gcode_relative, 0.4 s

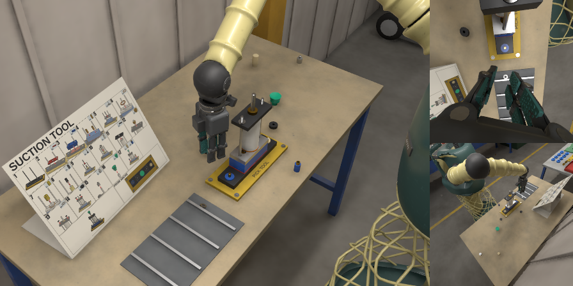R 668 -27 179, -1 0 -100, -64 77 0, 28. Base. Camera 521 848 1058, 11 -71 -69, -99 -16 1

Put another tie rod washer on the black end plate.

G91 G1 X5.3 Y31.8 Z-93.0 A-0.1 B0.2 C18.6 S28.4
